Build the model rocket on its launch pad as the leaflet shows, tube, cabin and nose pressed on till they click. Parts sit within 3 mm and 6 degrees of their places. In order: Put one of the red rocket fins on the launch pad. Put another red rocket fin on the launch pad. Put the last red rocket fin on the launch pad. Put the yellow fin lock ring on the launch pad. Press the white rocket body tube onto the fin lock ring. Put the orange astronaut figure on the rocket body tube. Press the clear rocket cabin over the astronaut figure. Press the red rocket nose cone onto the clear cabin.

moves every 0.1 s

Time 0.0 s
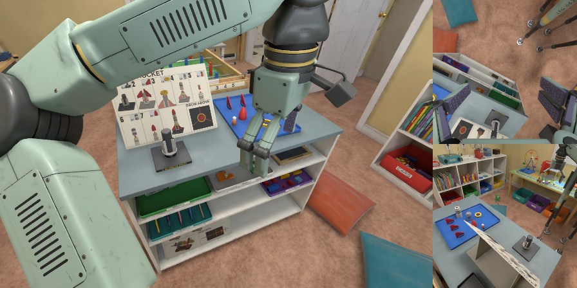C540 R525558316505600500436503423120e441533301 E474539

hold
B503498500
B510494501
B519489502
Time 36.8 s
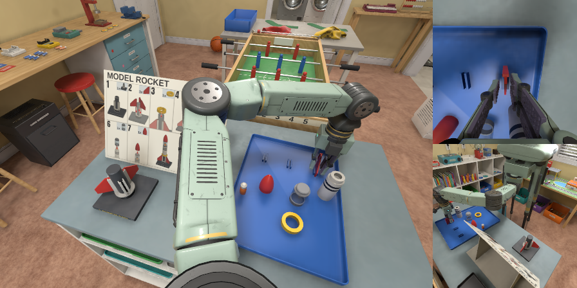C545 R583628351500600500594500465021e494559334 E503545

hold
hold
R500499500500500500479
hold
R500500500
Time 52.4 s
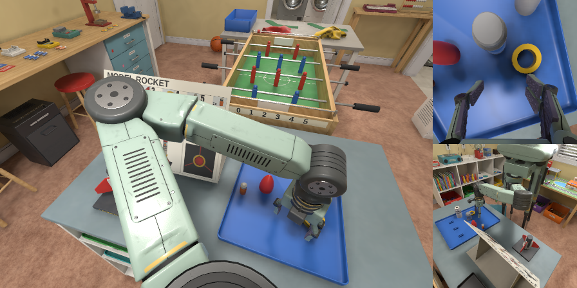C545 R551627306508599509577499436080e459553322 E503545

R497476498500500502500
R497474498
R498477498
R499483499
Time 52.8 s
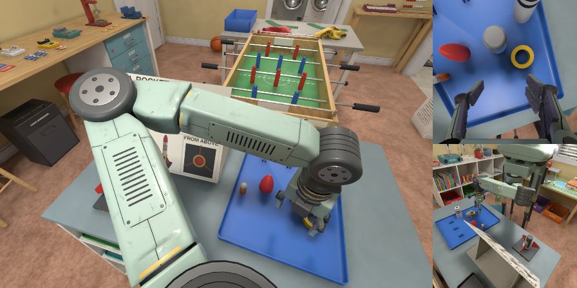C545 R550617305508599509577500436080e457548319 E503545

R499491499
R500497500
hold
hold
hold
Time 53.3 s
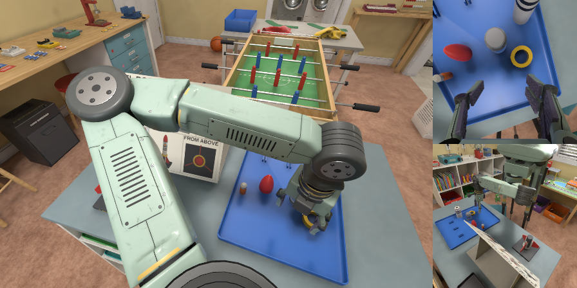C545 R550616305507599509577500436080e457547318 E503545

R512500500502493499500e513506511
R524500500504486497500e527506518
R529500500505484496500e535501517
R529499500505484496500e538505517
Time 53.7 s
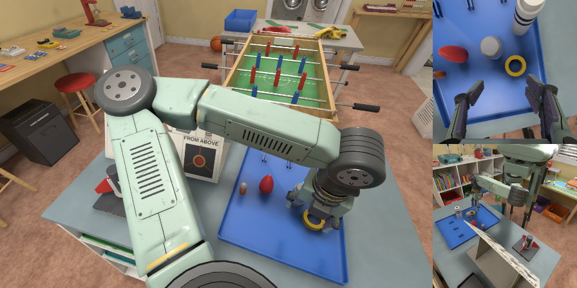C545 R558616305509598515586500449080e467548324 E503545

R524499500505487497500e533504514
R518500500504491498500
R508500500502495499500
R503500500
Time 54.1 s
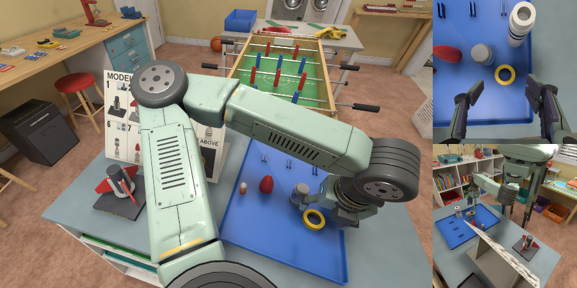C545 R565616305509597522592500462080e477548328 E503545

hold
hold
hold
R500512502
R502523505500501500493
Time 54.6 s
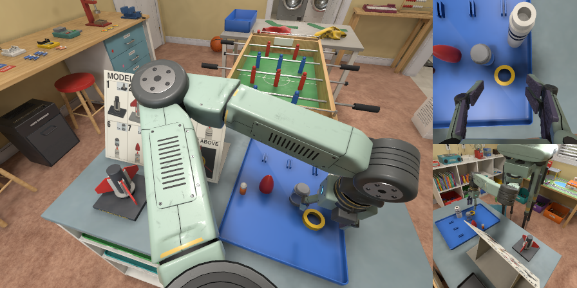C545 R566616306509597522593500462080e477549328 E503545

R502526505
R502524505
R501520504
R502515503
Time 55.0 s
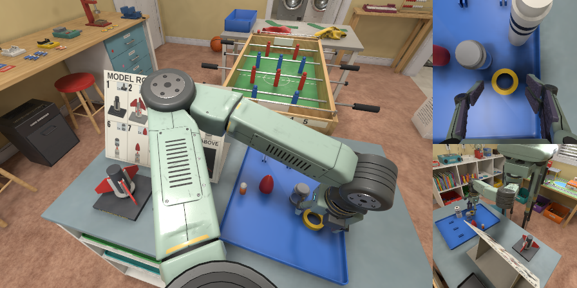C545 R567628308509597521592500461079e479554330 E503545

R501509502
hold
hold
R500499500500500500477
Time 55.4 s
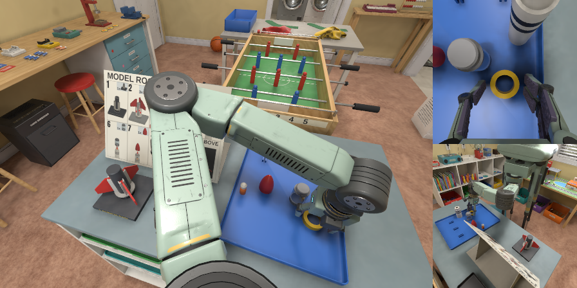C545 R567630308509597521592500461073e479555331 E503545

hold
R500500500
hold
hold
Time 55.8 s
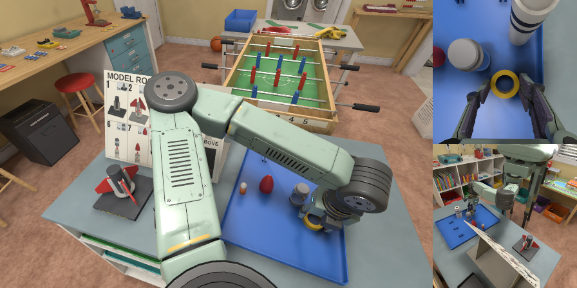C545 R567630308509597521592500461055e479555331 E503545

hold
hold
hold
R500489500
R500476500500499500500
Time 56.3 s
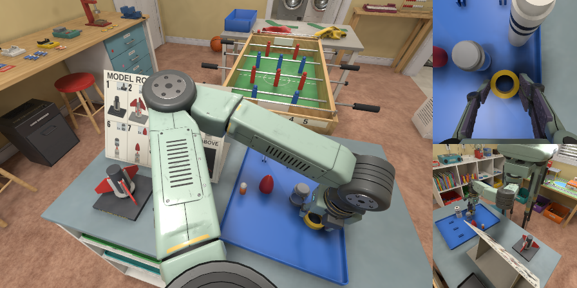C545 R567627308509597521592500461054e479554330 E503545

R500467500500497500500
R499462500500494500500
R493458501500490501500e494492496
R484454502500487501500e488499496
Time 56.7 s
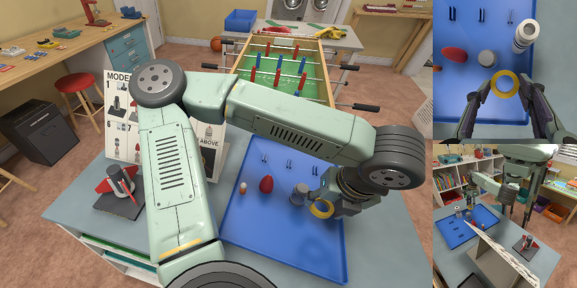C545 R565610309507597522596500472054e477548328 E503545

R473458503500488500500e477497490
R464461504500489500500e465492483
R458469504500487501500e460493480
R454475505500485501500e456489472
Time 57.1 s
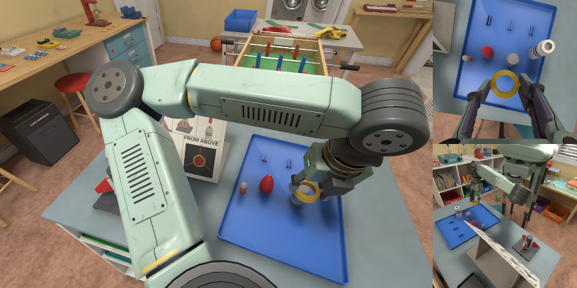C545 R549594310503597523599499490054e463546321 E503545

R450482506500485501500e452494468
R447486505500487501500
R447491505499488501500
R446494506499489501500e452508456
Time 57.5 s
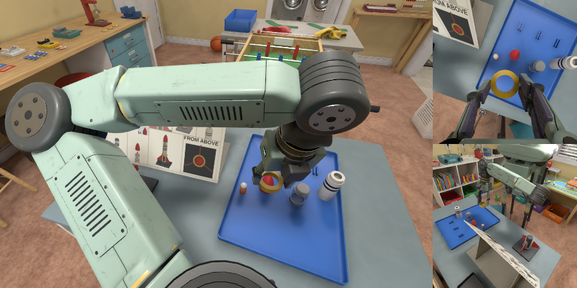C545 R527589312499597523600499508054e442547307 E503545

R445496506500490501500e453500443
R445497505500491501500e456504440
R447499505500491501500e463505439
R446500506500491501500e469502434
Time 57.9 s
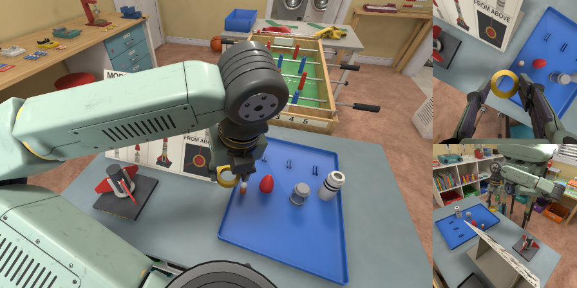C545 R507587315496597523598499520054e424549282 E503545

R446500505500491501500e476501433
R446501505500491500500e483501433
R447502505500490500500e488506443
R447502505500490501500e493505449
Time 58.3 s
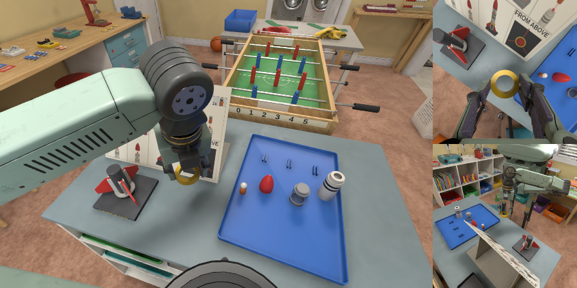C545 R484588317493597522594499533054e415551255 E503545

R447503505500489501500e498502453
R447503505501489501500e499506460
R447505506501488501500
R447507506500488501500e502504471
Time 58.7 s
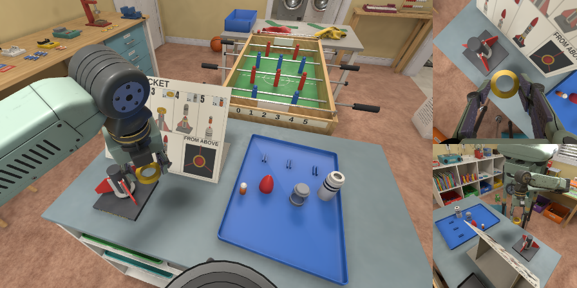C545 R459590319489597520587499550054e414555238 E503545

R452508505500488501500e506493473
R457508504500488501500e505494480
R466507504501491501500
R477506503501495500500
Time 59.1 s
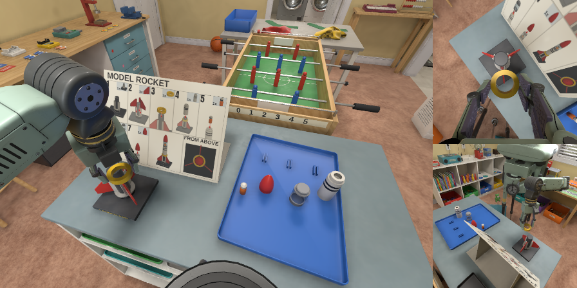C545 R442593321486597519578500562054e416554229 E503545

R488503502500497500500
hold
hold
hold
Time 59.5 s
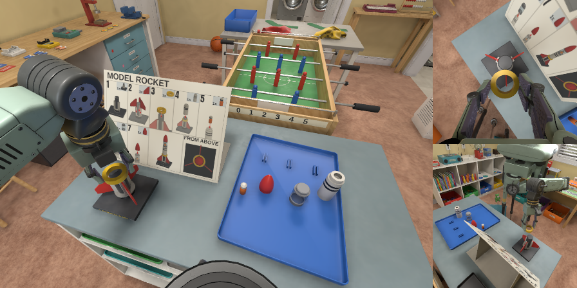C545 R440594321485597518577500564054e416555228 E503545

hold
R495501507500501500500
R490502514
R486504518
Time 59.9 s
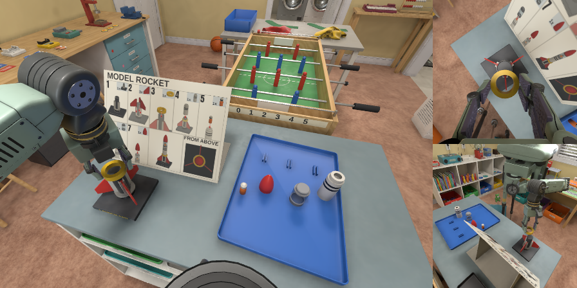C545 R438594324486597518578500563054e415555230 E503545

R486505518
R490506513
R494506508
R497505504
